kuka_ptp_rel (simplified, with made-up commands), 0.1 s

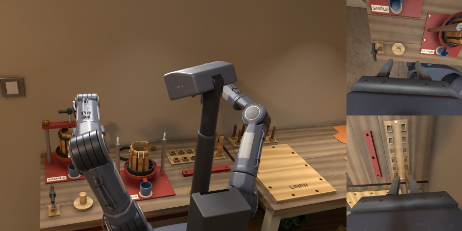R joints 17 40 41 51 -45 100 -79, 572 -289 181, -1 0 -100, 100 1 -1, 24. L joints 6 -7 10 101 -19 88 5, 331 284 212, 0 0 -100, -1 -100 0, 62. Torso joints 429. Base. Camera -809 387 988, 83 -30 -46, -31 -95 7

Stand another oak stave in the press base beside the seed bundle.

R: PTP_REL {A1 1.03, A2 0.68, A3 -0.38, A4 0.82, A5 0.08, A6 -1.58, A7 -0.21}
